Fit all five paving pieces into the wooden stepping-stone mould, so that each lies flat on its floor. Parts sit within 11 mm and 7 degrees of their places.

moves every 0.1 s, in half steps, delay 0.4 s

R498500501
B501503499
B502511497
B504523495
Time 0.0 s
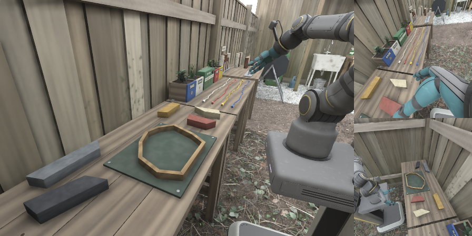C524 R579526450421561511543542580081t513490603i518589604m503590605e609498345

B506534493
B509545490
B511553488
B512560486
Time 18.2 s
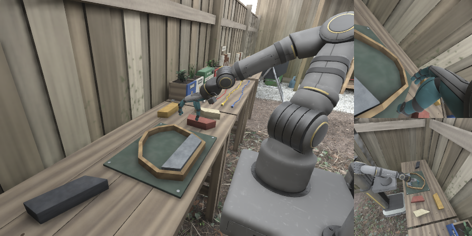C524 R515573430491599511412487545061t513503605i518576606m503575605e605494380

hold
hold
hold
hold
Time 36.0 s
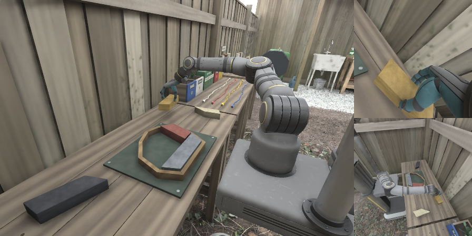C524 R492575483500600500403500525048t513508605i517569605m503569605e579526432

R501496351497440500500
R501494351499440499500
R501496351499440499500e503512503
R501498354500440500500
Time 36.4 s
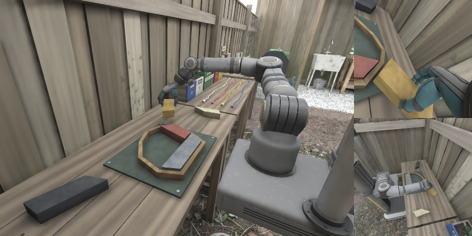C524 R492575460500600501400500492048t513508605i517569605m503569605e588526431

R499500361499440501500
R500504381497446500500
R499508405497454500500
R498508438499468499500
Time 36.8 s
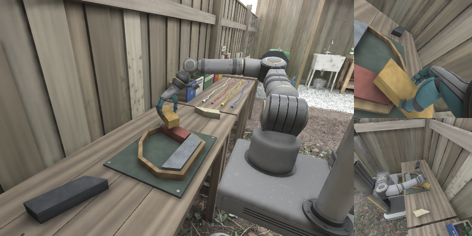C524 R492575435500600500409500459048t513508605i517569605m503569605e591526430

R499506463500480500500
hold
Rt501533492
hold
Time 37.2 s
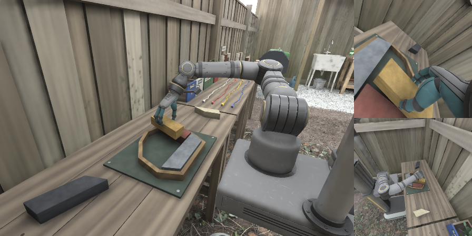C524 R492576416500600500425500434048t513508605i517569605m503569605e588528431

hold
hold
R500502500
R501510499503498500500
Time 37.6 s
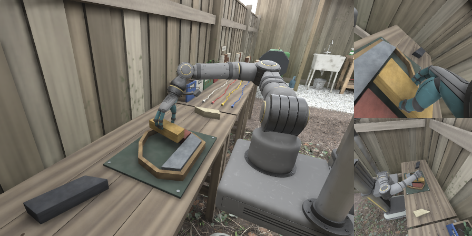C524 R492577413500600500429500429048t513508605i517569605m503569605e587529432

R500520497
R500526497
R497530494
R497532492
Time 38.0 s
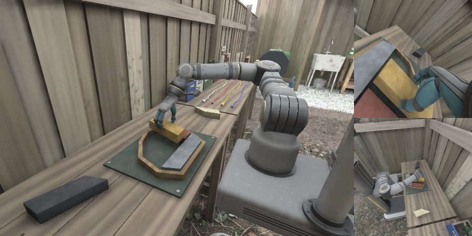C524 R492577413500600500429500429048t512508605i517569605m503569605e587529432

R494530492
R496528493e496516504
R497522494
R500516497
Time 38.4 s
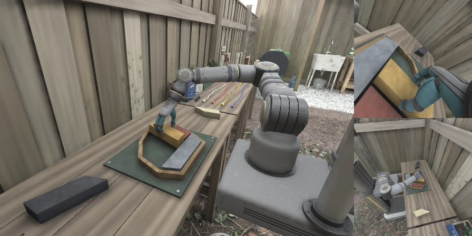C524 R492583412500600501430501429048t512508605i517569605m503569605e586530432

R500510500
R500506500
hold
hold
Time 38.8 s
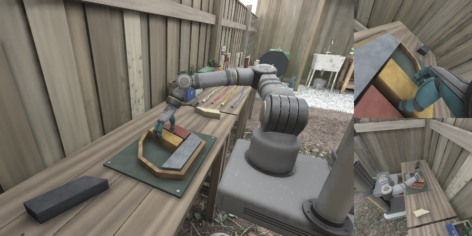C524 R491588411500600501430501429048t512508605i517569605m503569605e585533433

hold
R500504500t500518498i500489499m501493499
Rt501500500i500500501m500499500
R500502500t500499500i500501500m500501500
Rt500499500i500502500m500502500
Rt500499500i500502500m500503500
Rt500498500i500503500m500503500
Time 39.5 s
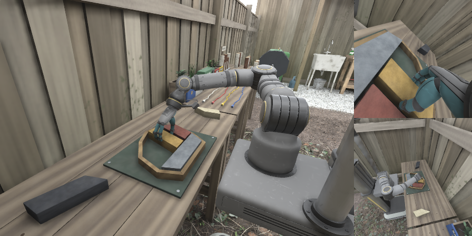C524 R491589411500600501430501429048t512508605i517569605m503569605e585533433

R499500501
Rt501503500i501498500m501498500
R499498501503500497500m501498500
R499496499507500493500t500502500i500499500m500499500
R497492497514500486500t500499500i500501500m500501500
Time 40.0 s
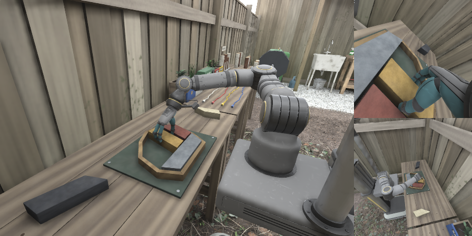C524 R491590411500600501430501429055t512505605i517573606m503573605e585533433

R496490496519500480500i500502500m500502500
R497488497521500478500
R501490501518500481500
R509494508512500487500
R514496514
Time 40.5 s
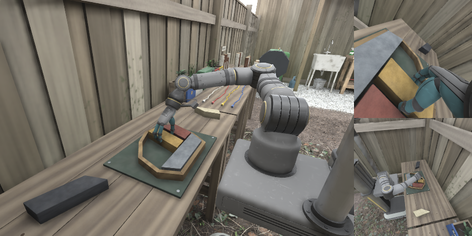C524 R491589411503600505430506429053t513506605i518571606m503572605e583531433

R516498518
R516500518m500498500
R512500514i500496500m500496500
hold
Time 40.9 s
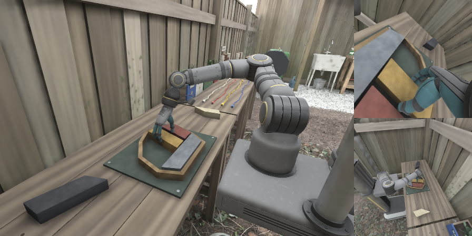C524 R492587411514598515432521430056t513505605i518574606m504574605e578524431

R503500503i500496500m500496500
Ri500496500
Rm500496500
Ri500496500
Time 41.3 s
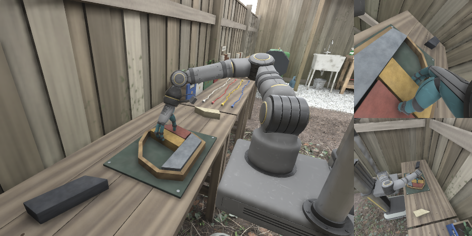C524 R494587414515597516432522430058t513505605i518575605m504575605e580523431

hold
R501494501i499495500m500496500
R499484499
R493466499500502500500
R482450499500506503500t500497500i500499501m500500499
R456440497500518506500t500491500i500508501m500508500e479480493
R423438491499530510500i501511500m500511500
